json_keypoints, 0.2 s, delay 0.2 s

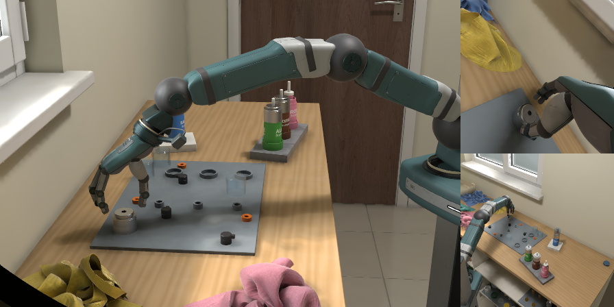R 808 -141 866, 0 0 -100, 98 -20 0, 58, tips 15 10 124, 24 83 125, 7 83 125. Base. Camera 1145 991 1411, -42 -83 -35, -89 46 -1
{"arm": {"points": [808.2, -140.9, 986.2, 769.8, -133.1, 866.3, 846.2, -149.0, 866.2], "thumb": [14.9, 10.1, 124.4], "index": [23.9, 83.1, 125.1], "middle": [6.6, 83.1, 125.1]}, "base": [0.0, 0.0, 0.000]}

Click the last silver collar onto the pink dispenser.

{"arm": {"points": [808.6, -140.9, 958.7, 770.1, -133.1, 838.7, 846.9, -149.1, 838.6], "thumb": [14.9, 9.9, 124.4], "index": [23.9, 83.3, 125.1], "middle": [6.5, 83.3, 125.2]}, "base": [-0.2, 0.0, 0.000]}
